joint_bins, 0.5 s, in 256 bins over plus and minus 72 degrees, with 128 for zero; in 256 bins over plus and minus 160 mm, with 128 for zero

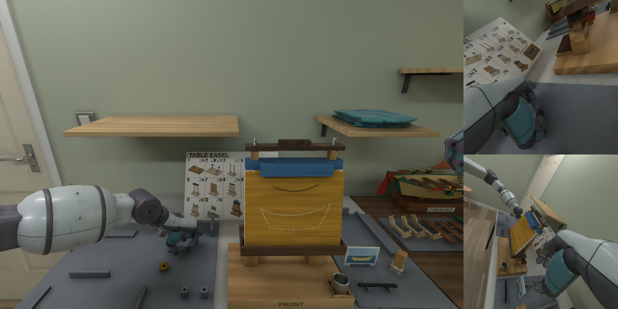R joints 87 77 -24 92 116 -87 -38, 646 -511 1206, 11 17 -98, 55 81 21, 34, tips 21 31 153, 33 85 154, 9 86 154. L joints 116 45 -103 89 88 -37 -1, 835 161 818, 0 0 -100, -71 70 1, 4, tips 24 -42 133, 26 -77 135, 9 -55 85. Torso joints 398. Base. Head 0 20. Camera 242 0 1390, 94 0 -34, 0 -100 0

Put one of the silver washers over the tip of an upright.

128 128 128 128 128 128 128 73 128 128 128 128 128 128 128 128 128 129 129 129 129 128 126 128 3 128 128 128 128 128 128 128 128 127 128 128 128 128 128 128
